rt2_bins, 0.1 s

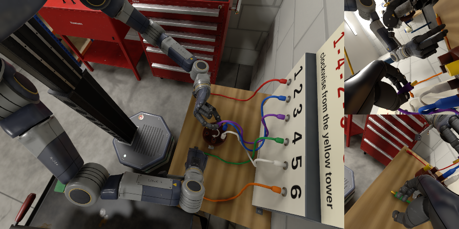R 498 -156 859, -10 8 -99, -4 100 8, 27, tips 15 26 125, 24 68 125, 6 68 126, -10 40 66, -21 39 60. L 565 -31 1010, 85 -52 -12, 49 85 -18, 10, tips 16 -34 124, 25 -60 125, 5 -59 125, -10 -43 55, -22 -42 51. Base. Camera 546 -274 1586, -24 37 -90, 95 30 -13

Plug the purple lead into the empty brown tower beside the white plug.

0 128 128 128 128 128 128 183 128 128 128 128 128 128 128 128 128 128 128 128 128 128 128 128 123 118 134 119 134 255 128 128 128 128 128 128 128 128 128 128 128 128 128 128 128 128 128 128
